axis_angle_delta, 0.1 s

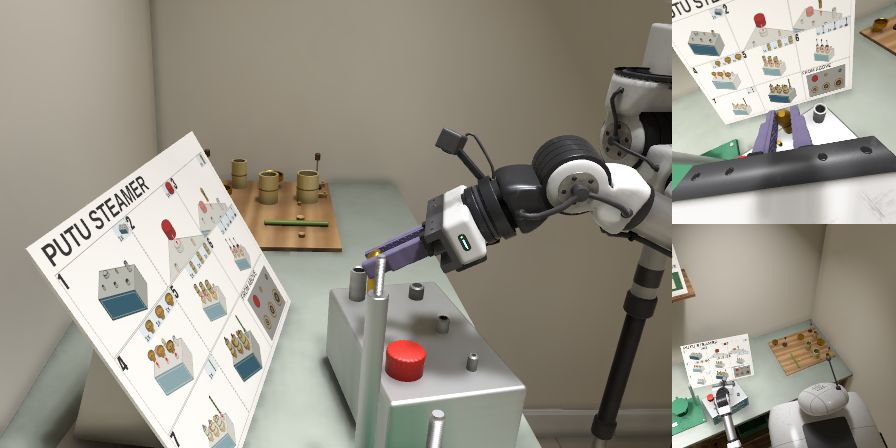R 625 406 184, 84 -1 -55, -1 -100 0, 19. Camera 585 1030 473, 13 -92 -37, -99 -16 6

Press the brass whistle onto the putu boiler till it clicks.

position: 0.0 0.0 0.0; gripper: 0.0
